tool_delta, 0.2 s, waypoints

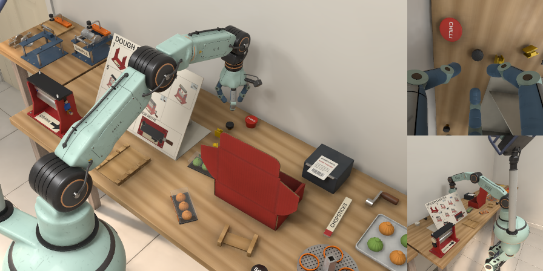R 94 1102 1341, 0 100 1, -86 0 -51, 42, tips 0 -31 146, 24 14 146, -24 14 146. Base. Camera 2076, 0 69 73, 100 0 0

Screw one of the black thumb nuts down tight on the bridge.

R500500500500500500505t500499501i504502501m497502501 B500500500
